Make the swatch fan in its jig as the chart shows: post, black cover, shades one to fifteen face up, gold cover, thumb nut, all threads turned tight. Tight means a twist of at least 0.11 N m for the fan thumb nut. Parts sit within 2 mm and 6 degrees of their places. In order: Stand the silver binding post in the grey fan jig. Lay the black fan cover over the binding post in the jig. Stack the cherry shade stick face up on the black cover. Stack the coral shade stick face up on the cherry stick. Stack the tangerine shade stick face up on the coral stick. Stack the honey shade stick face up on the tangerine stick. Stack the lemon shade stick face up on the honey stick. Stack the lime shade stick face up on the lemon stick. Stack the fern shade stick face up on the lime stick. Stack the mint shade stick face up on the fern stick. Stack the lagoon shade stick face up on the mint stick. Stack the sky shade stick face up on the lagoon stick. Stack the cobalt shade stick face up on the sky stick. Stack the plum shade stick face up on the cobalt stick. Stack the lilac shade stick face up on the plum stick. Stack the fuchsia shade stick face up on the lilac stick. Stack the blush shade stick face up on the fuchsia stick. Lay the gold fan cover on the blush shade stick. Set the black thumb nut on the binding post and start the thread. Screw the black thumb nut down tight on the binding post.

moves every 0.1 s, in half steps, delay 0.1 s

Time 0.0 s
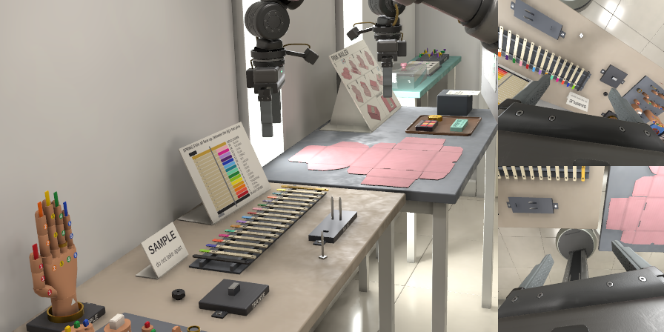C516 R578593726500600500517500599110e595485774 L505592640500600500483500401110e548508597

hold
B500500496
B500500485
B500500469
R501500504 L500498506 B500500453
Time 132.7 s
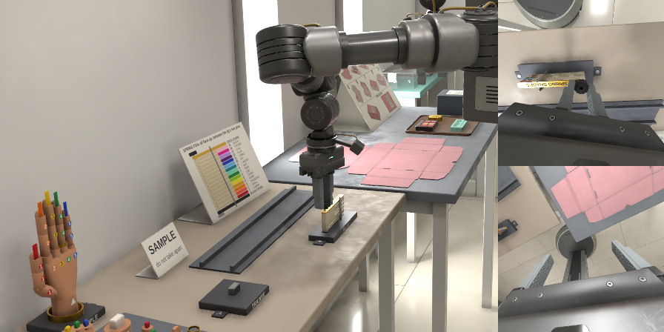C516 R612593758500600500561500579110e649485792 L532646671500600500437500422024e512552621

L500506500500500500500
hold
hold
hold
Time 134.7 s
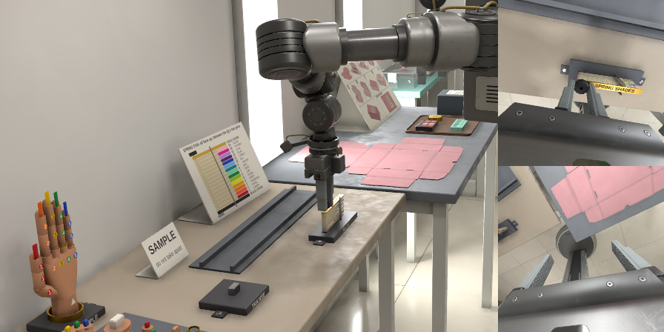C516 R612593758500600500561500579110e649485793 L533646671500600500565500576024e512549622

L497502499500628500500
L497502499500628500500e499498498
L497502499502626499500
L498502501502626499500e501494502
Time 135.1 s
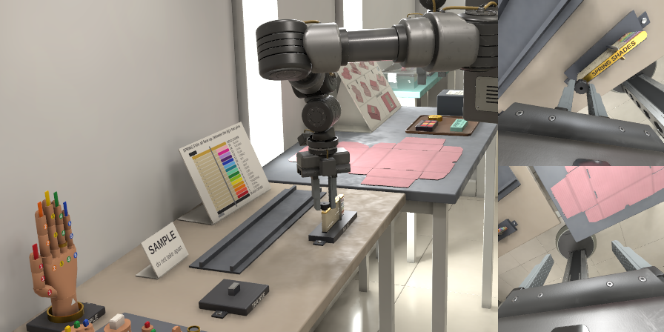C516 R613593758500600500561500579110e649485793 L533646671500600500600500498024e512549621

L498502501500628500500
L498502501500626500500
L498502501500628500500e499494504
L499502503500628500500
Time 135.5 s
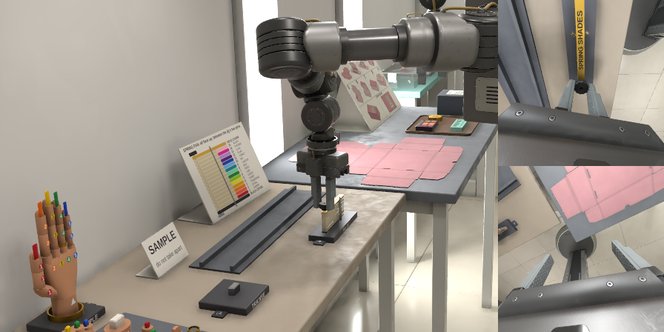C516 R613593758500600500561500579110e649485793 L533646671500600500562500422024e512548622

L499502503500628500500
L499502503500620500500
L498502501500578500500
L500502500500532500500
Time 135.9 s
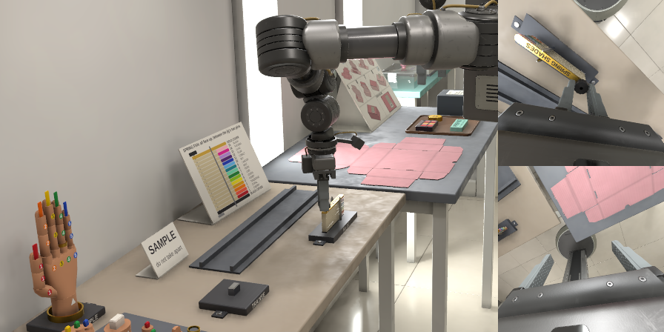C516 R613593758500600500561500579110e649484793 L532646671500600500491500400024e512548623

L500502500
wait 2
L502500499500498500511
L504500499500488500500
L504500499500446500500e500494500
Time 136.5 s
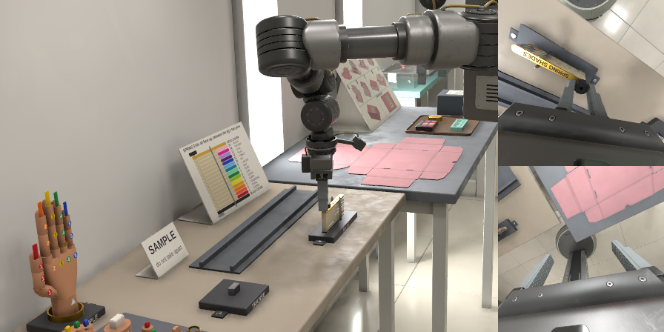C516 R612593758500600500561500579110e649484793 L532646671500600500489500401025e512548623

L502498499500404500500
L500498500500380500500
L500498500500374500500
L500500500500372500500e500500500
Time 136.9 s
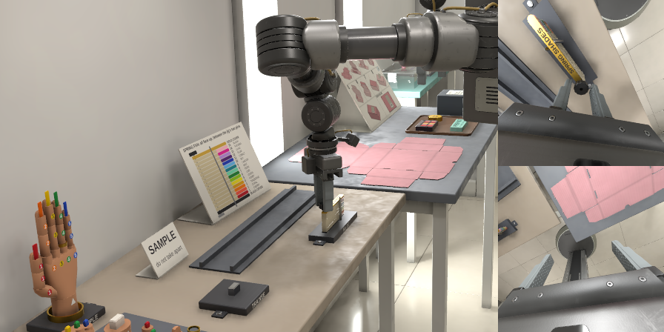C516 R613593758500600500561500579110e650485793 L533646671500600500551500414034e512548622

L500500500500372500500
L501500502500372500500
L502500499500374500500
L500500500500374500500e501502497
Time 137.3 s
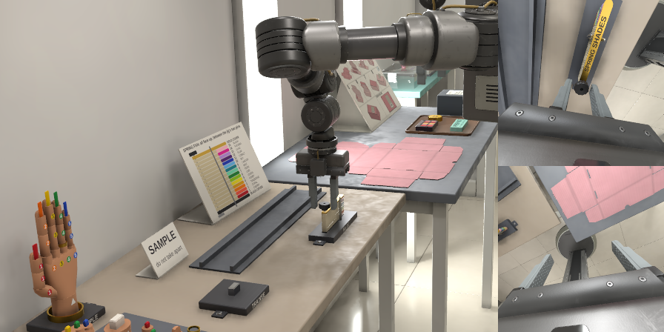C516 R612593758500600500561500579110e649484793 L533646671500600500599500485034e512549622

L500500500500374500500
L500500500498372501500
L502498499498372501500
Re500502500 L500500500500374500500e501500502
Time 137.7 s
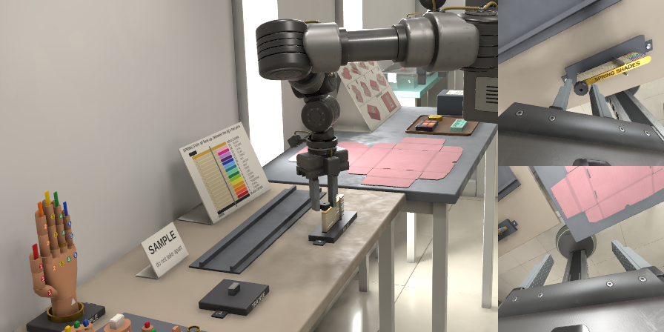C516 R612593758500600500561500579110e649485793 L533646671500600500574500567034e512550622

L501500502500374500500
L500500500500374500500
L500500500500374500500
Re501500502 L500500500500372500500e500500500
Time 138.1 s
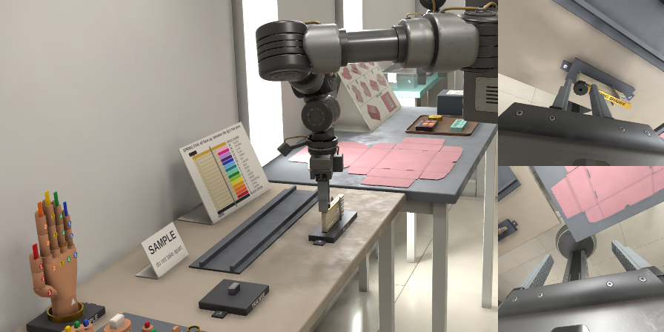C516 R612593758500600500561500579110e649485793 L533646671500600500496500600034e512550621

L500500500498372501500
L500500500498374501500
L502500499500372500500
L501500497500372500500e499504498
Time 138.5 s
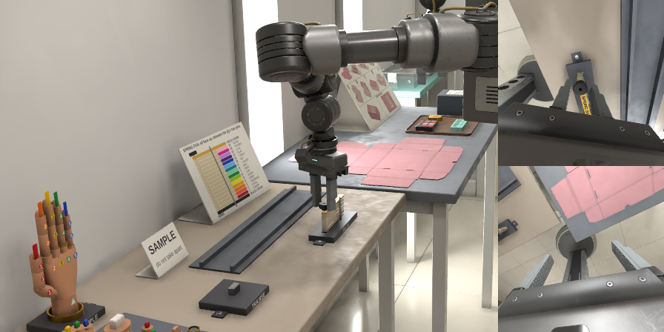C516 R612593758500600500561500579110e649485793 L533646671500600500420500560034e512551621

L500498500500374500500
L500500500500374500500
L500500500500372500500e500502500
L500500500500374500500
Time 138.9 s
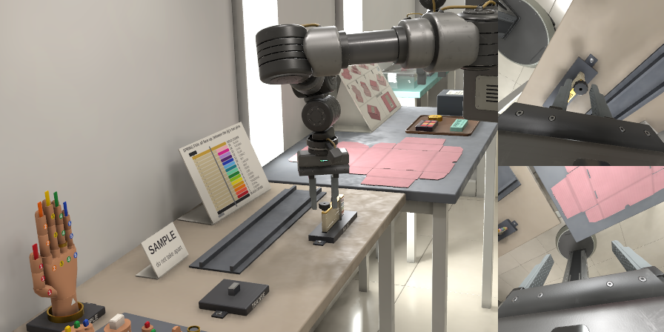C516 R612593758500600500561500579110e649485793 L533646671500600500403500476034e512552621

L501498502500382500485
L502500499500420500500
L500500500500472500500
L500502500500540500500e499494504
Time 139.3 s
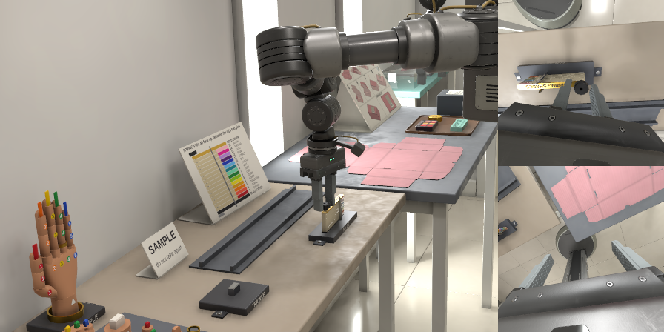C516 R612593758500600500561500579110e649485793 L533646671500600500439500421027e512552620

L500502500500594500500
L500502500500622500500
L500502500500628500493
L500502500500628500504e499496503
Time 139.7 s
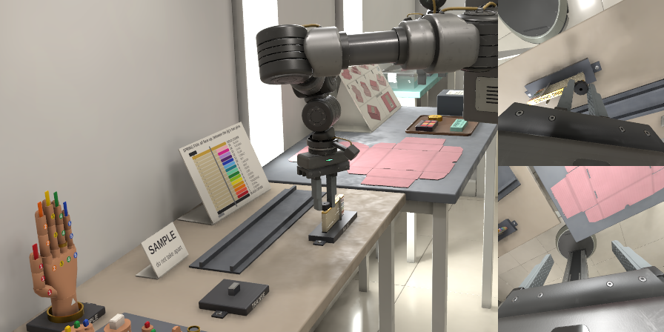C516 R613593758500600500561500579110e649485793 L533646671500600500404500472025e512552621

L500502500500628500500
L500502500500628500500
L500502500500628500500e499494503
L500502500500628500500
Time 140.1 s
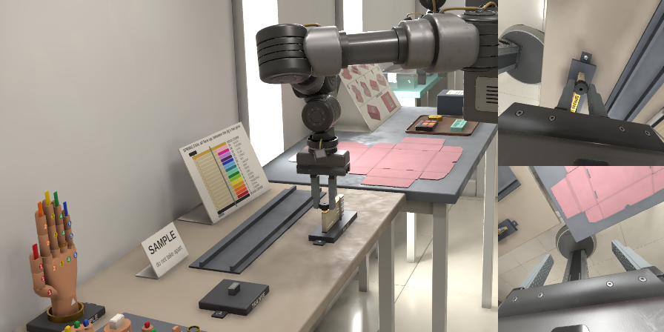C516 R613593758500600500561500579110e649485793 L533646671500600500417500556025e512551621

L500502500500628500500
L500502500502628499500e501496502
L500502500502630499500
L500502500500628500500
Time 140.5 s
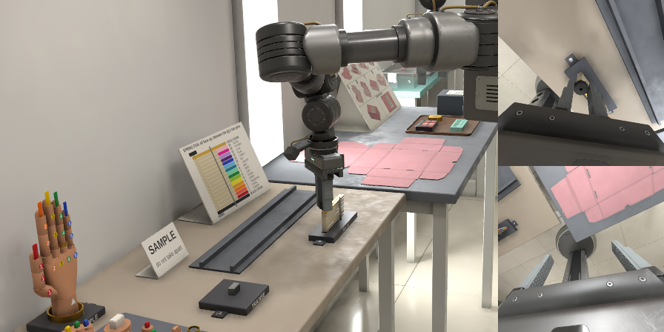C516 R613593758500600500561500579110e649485793 L533646671500600500491500600025e512549622

L500502500500628500500
L500502500500628500500e500500500
Re503500497 L500502500502628499500
L500502500500628500500
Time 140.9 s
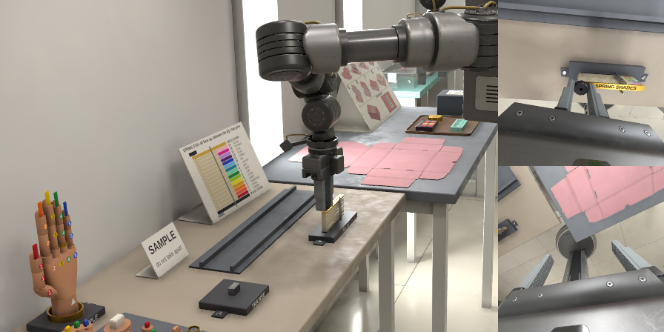C516 R612593758500600500561500579110e650485793 L533646671500600500572500570025e512549622

L500502500500628500500
L500502500500626500500e500494506
L500502500500626500500
L500502500500628500500
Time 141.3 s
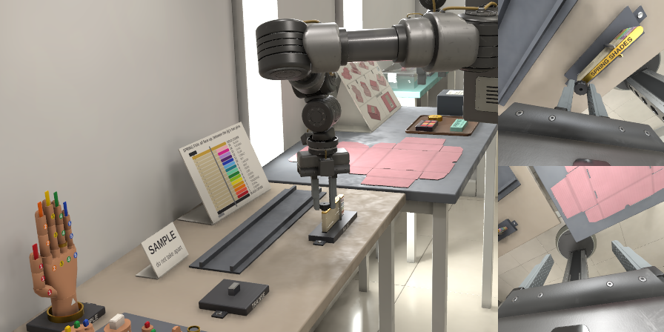C516 R612593758500600500561500579110e649484793 L533646671500600500599500488025e512548623

L500502500499626498500
L500502500499628498500e500500500
Re502500499 L500502500500630500500
L500502500500628500500
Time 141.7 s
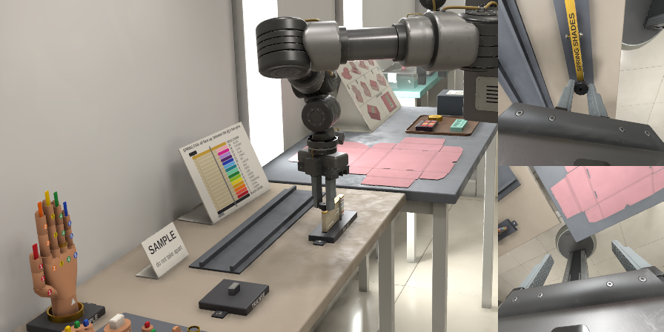C516 R613593758500600500561500579110e650485792 L533646671500600500554500416025e512548623

L500502500500620500500
L500502500500578500500
L500502500500532500500
hold
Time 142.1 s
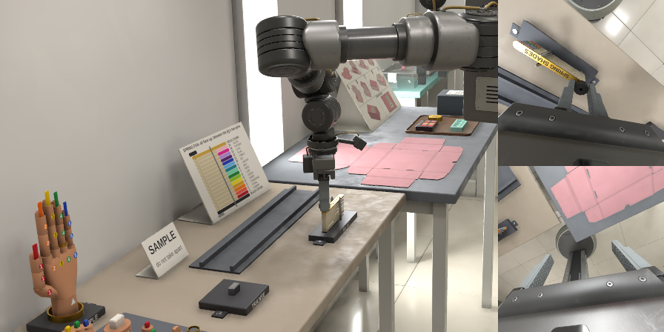C516 R613593758500600500561500579110e649485793 L533646671500600500489500401025e512548623

hold
L500502500500496500510
L500500500500488500509
L500500500500448500500e500498500
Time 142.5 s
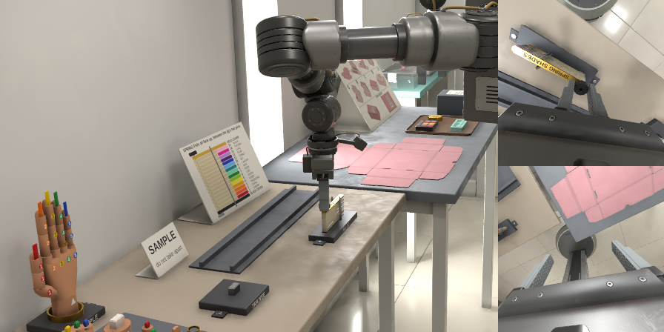C516 R613593758500600500561500579110e649485792 L533646671500600500491500400029e512548623

L500500500500404500500
L500498500500378500500e500498500
Re498500501 L500498500500372500500
L500500500500374500500
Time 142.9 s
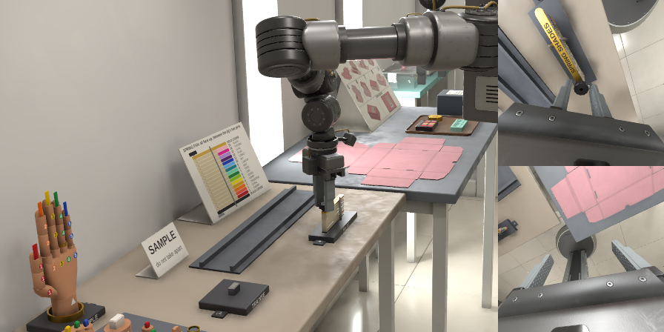C516 R612593758500600500561500579110e649484793 L533646671500600500561500421034e512548623

L501502497500374500500e501502496
L500498500500374500500
L500500500500372500500
L500500500500374500500
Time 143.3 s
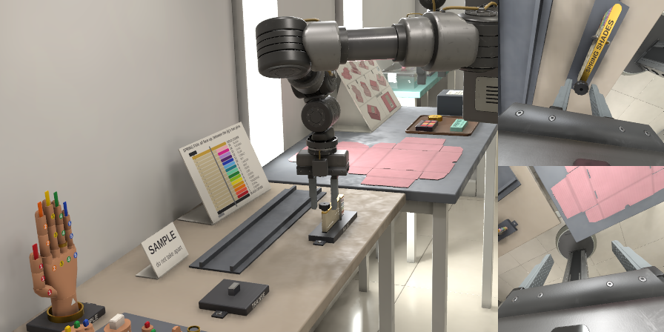C516 R612593758500600500561500579110e649485793 L533646671501600500600499497034e512549622

Re500500500 L500500500500374500500e500502500
L500500500498374501500
L500500500498374501500
L502500499500374500500
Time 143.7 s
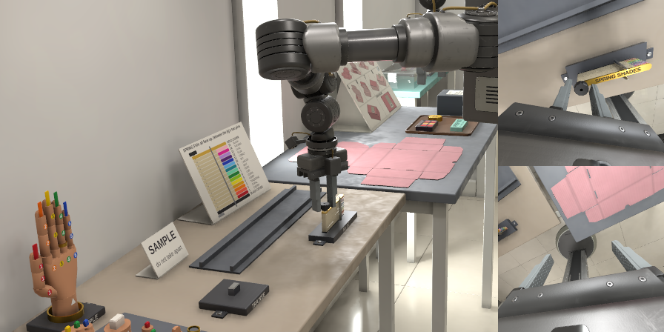C516 R612593758500600500561500579110e649485793 L533647671500600500567500575034e512549622

L500500500500374500500e502502499
L500498500500372500500
L500500500498374501500
Re502500499 L500500500498374501500e501502502
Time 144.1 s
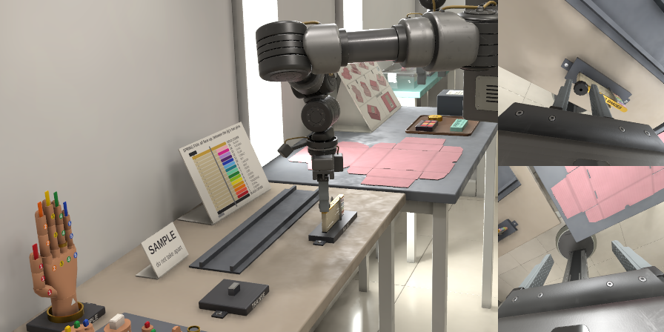C516 R612593758500600500561500579110e649484793 L533646671500600500484500599034e512550621

L500500500500376500500
L500498500500374500500
L502500499500374500500e499504503
L500500500498374501500
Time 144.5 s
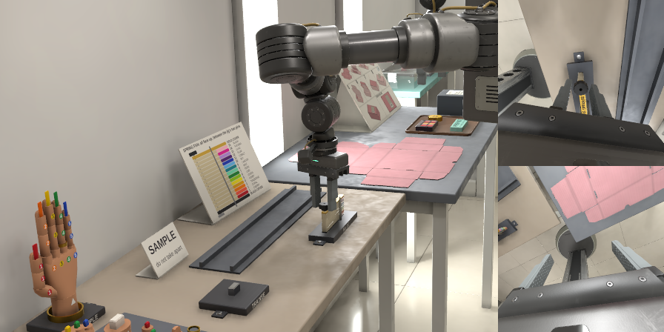C516 R612593758500600500561500579110e649484792 L533646671500600500415500552034e512551621

L500500500500372500500
L500500500500374500500e500502500
L500500500500374500500
L500500500500374500500
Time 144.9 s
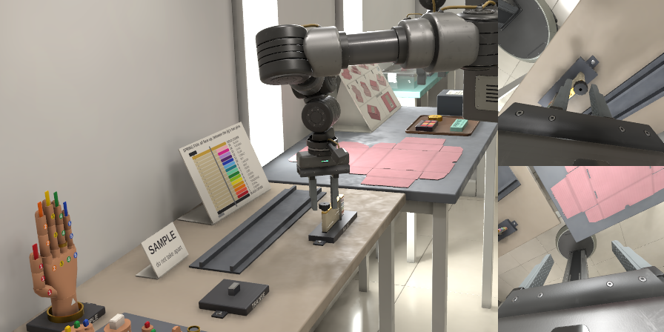C516 R612593758500600500561500579110e649484793 L533646671500600500406500467034e512551621

L500500500500382500486e500502500
L502500499500420500500
L501500502500472500500
L502502499500540500500
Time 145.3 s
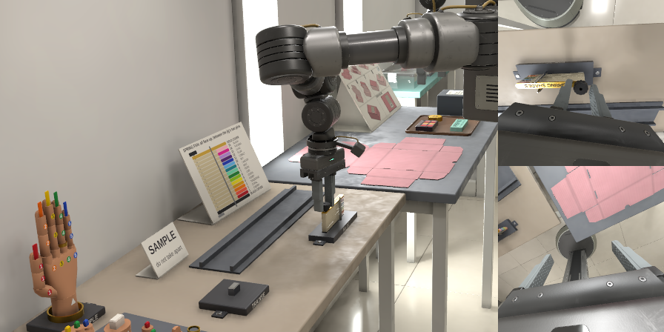C516 R612593758500600500561500579110e649484793 L533646671500600500438500422025e512552621

L500502500500594500500
L500502500500620500500e499496504
L500502500500628500493
L500502500500628500504
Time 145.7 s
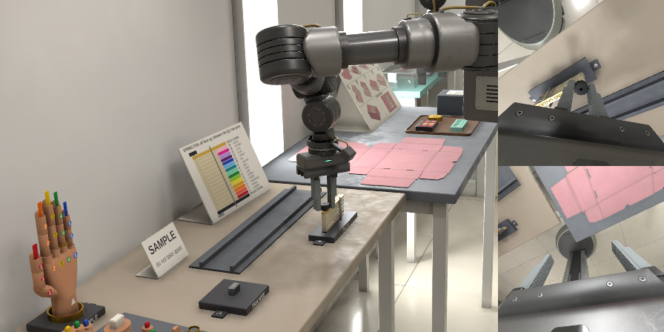C516 R613593758500600500561500579110e649485792 L533647671500600500401500484025e512551621

L500502500500628500500
L500502500500628500500e499494504
L500502500500628500500
L500502500500628500500
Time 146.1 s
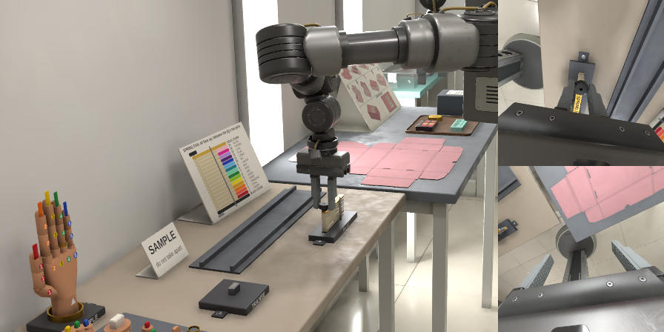C516 R612593758500600500561500579110e649484792 L533647671500600500425500566025e512550621

L500502500500628500500
L500502500500626500500e499492504
L500502500500626500500
L500502500500628500500
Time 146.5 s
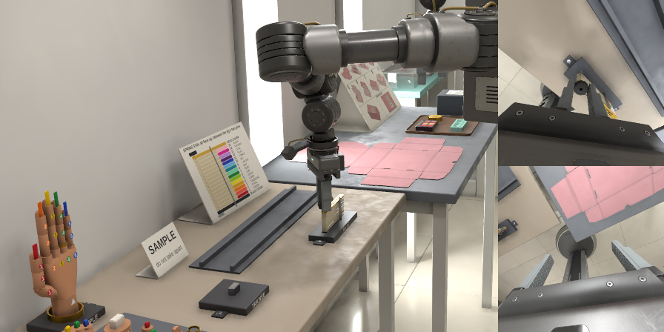C516 R613593758500600500561500579110e649485792 L533647671500600500504500600025e512550622

L500502500500628500500
L500502500500628500500e499496503
Re500500500 L500502500500628500500
L500502500500628500500
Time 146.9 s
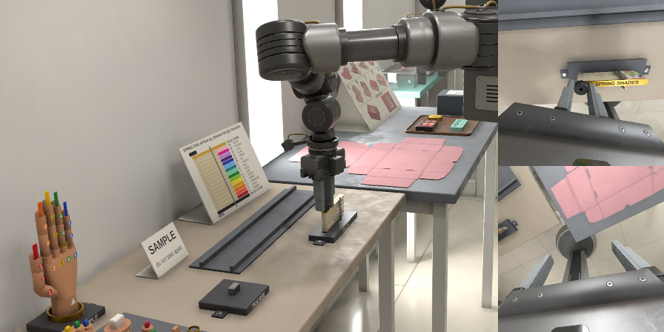C516 R612593758500600500561500579110e649484793 L533647671500600500580500560025e512549622

L500502500500628500500e499496496
L498502501502628499500
L498502501500628500500
L500502500500626500500e499496504
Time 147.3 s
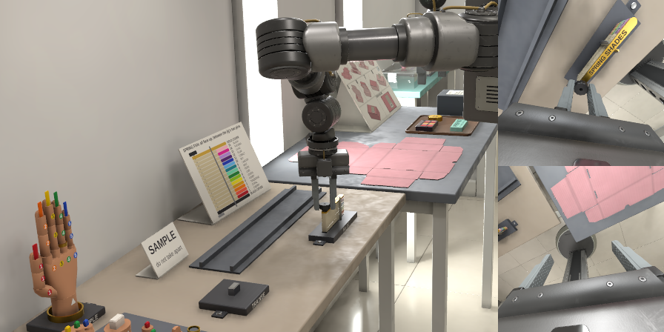C516 R613593758500600500561500579110e649484792 L533647671500600500597500476025e512549622

L500502500500628500500
L498502501500628500500
L500502500500628500500e499496498
L500502500502628499500
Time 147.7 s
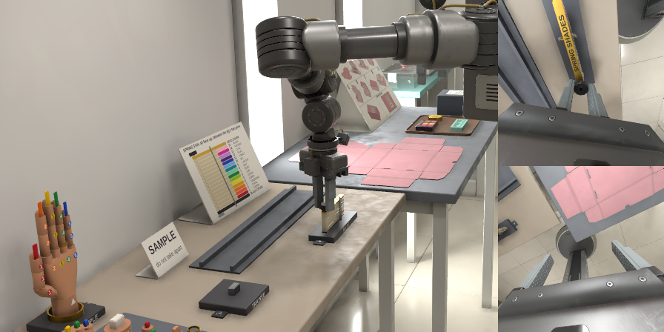C516 R613593758500600500561500579110e649484793 L533647671500600500543500409025e512548623

L500502500502618499500
L500502500500580500500
hold
hold
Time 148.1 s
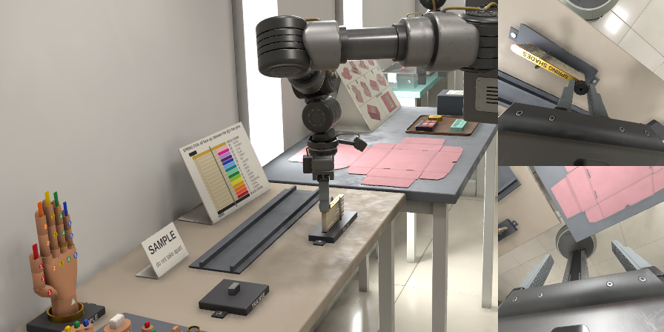C516 R612593758500600500561500579110e649485792 L533647671500600500487500401025e512548623

hold
L500500500500498500510
L500500500500488500509
L498500501500448500500e499496498
L500498500500404500500
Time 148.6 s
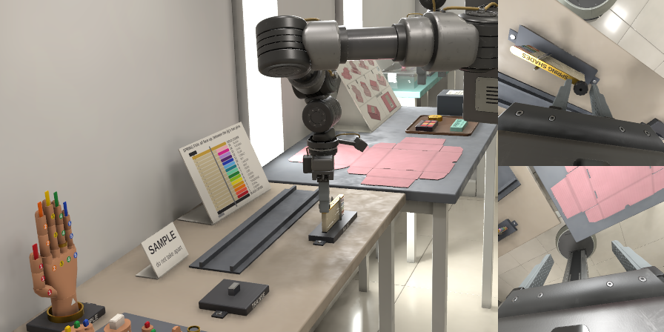C516 R612593758500600500561500579110e649485792 L533647671500600500493500400034e512548623

L501498502500378500500
L500500500500374500500e500502500
Re500500500 L500500500500374500500
L500500500500374500500
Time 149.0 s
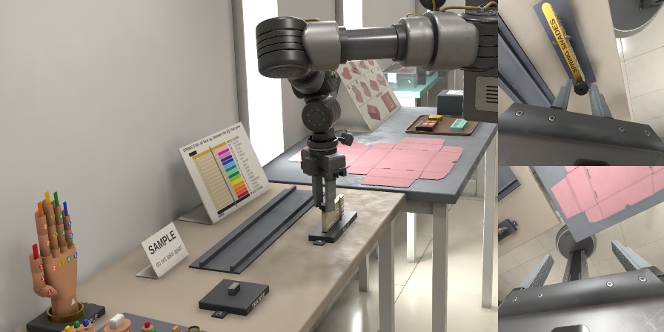C516 R612593758500600500561500579110e649484793 L533646671500600500568500427034e512548623

L502500499500372500500e501504496
L500498500500372500500
L500500500500374500500
L500500500500374500500e501502497
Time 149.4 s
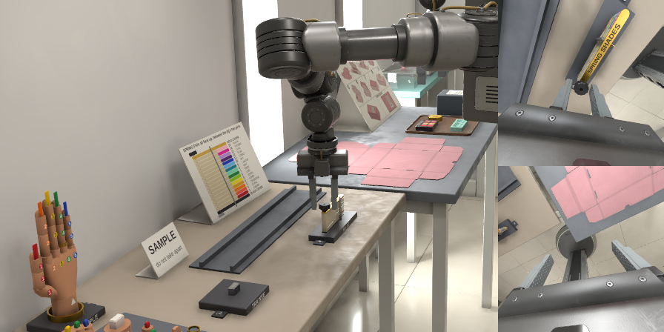C516 R612593758500600500561500579110e649484792 L533647671501600500600499507034e512549622

L500500500500376500500
L500500500498374501500
Re499500498 L502500499498374501500e499502503
L500500500500372500500
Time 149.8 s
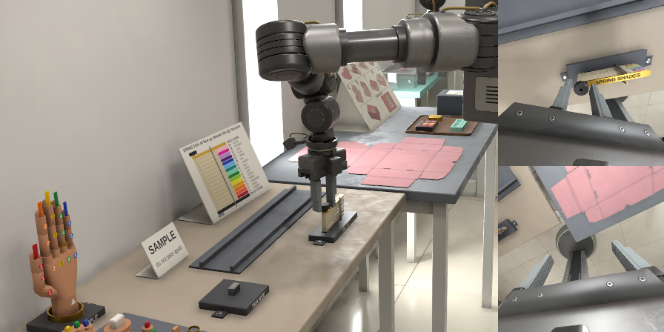C516 R612593758500600500561500579110e649484792 L533647671500600500559500581034e512550622

L500500500500372500500
Re499500498 L500500500500374500500e500502500
L500500500498374501500
L500500500498374501500
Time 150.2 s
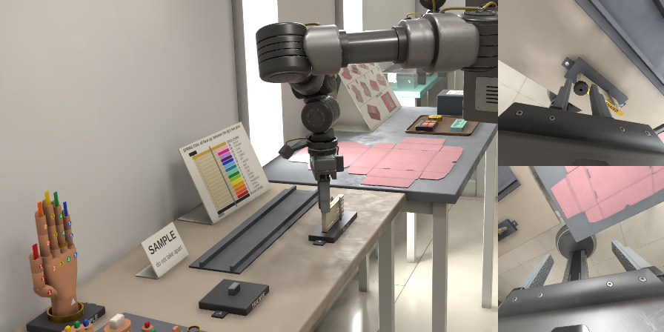C516 R612593758500600500561500579110e649484792 L533647671500600500476500597034e512550621

Re499500498 L501500502500372500500e500502500
L502500499500372500500
L502498499500374500500
L501500497500374500500
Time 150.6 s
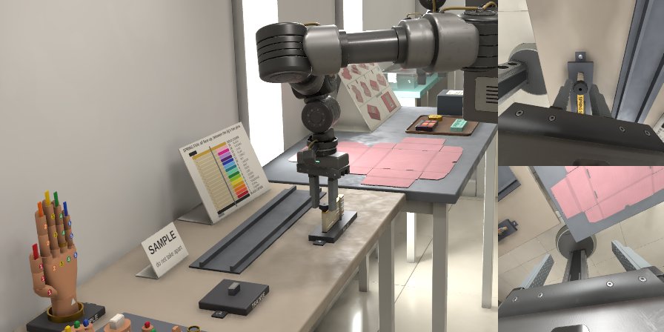C516 R612593758500600500561500579110e649484792 L533647671500600500409500542034e512551621

L500500500500374500500e499502503
L500500500500372500500
L501498502500374500500
L500500500500382500486e500502500
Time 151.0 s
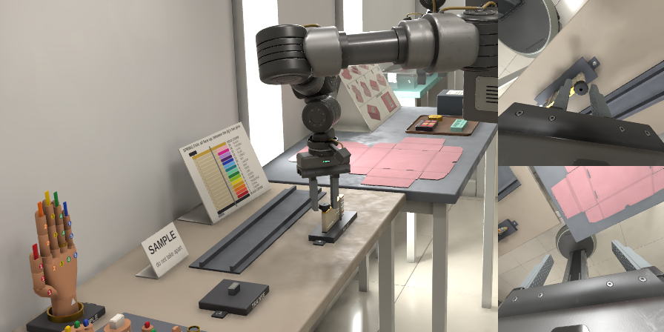C516 R612593758500600500561500579110e649484792 L533647671500600500410500457034e512552621

L500500500500420500500
L500500500500472500500
L500502500499540498500
L500502500500594500500
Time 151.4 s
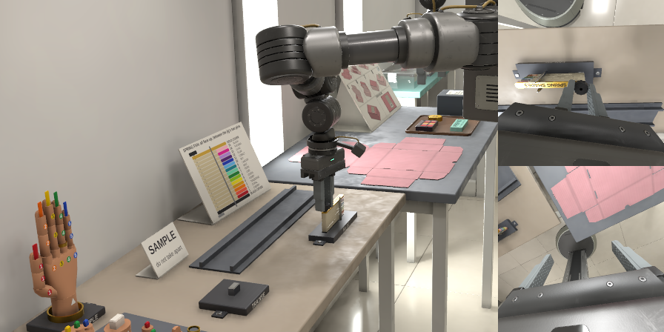C516 R612593758500600500561500579110e649484792 L533647671500600500435500424024e512552621

L500502500500622500500e499498503
L500502500500628500495
L500502500500628500500
L500502500500630500500e499496504
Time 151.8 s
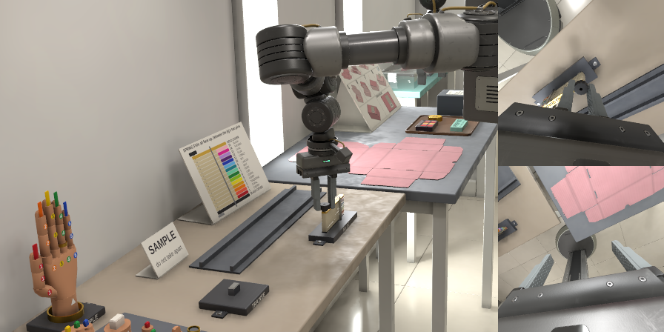C516 R613593758500600500561500579110e649484792 L533647671500600500400500494024e512552621

L499502498500630500500
L499502498500630500500
L499502498500628500500e499494504
L500502500500628500500
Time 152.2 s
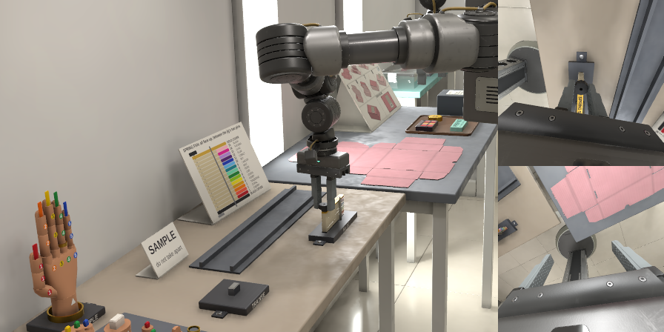C516 R613593758500600500561500579110e649484792 L533647671500600500433500574024e512551621

L500502500500628500500
L500502500500626500500
L500502500500628500500e499496504
L500502500500628500500
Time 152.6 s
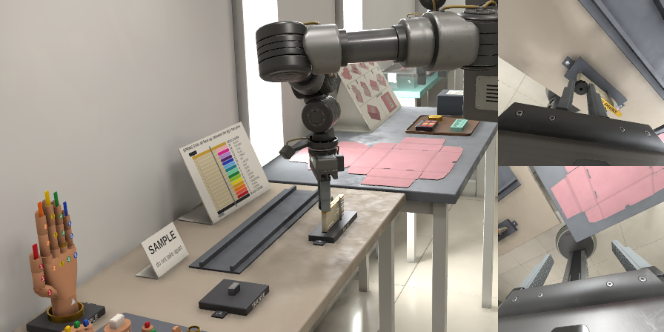C516 R613593758500600500561500579110e649484792 L533647671500600500515500599024e512550622

L500502500500628500500
L500502500502628499500e501494502
L500502500502628499500
L500502500500628500500
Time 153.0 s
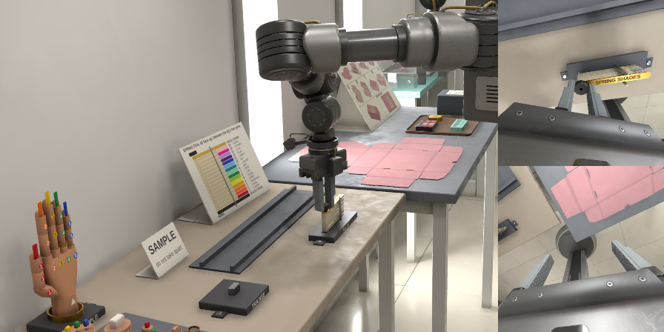C516 R613593758500600500561500579110e649484792 L533647671500600500586500551024e512549622

L500502500500630500500
L500502500500628500500
L500502500500626500500e499496504
Re499504503 L500502500500626500500
